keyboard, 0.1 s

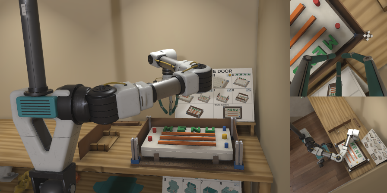R 102 451 1409, 0 100 1, -7 -1 100, 22, tips 0 -17 200, 14 9 199, -15 9 200. Base. Camera 609, -2 25 97, 100 6 0

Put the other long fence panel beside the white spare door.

> a24 f1 w1 q4
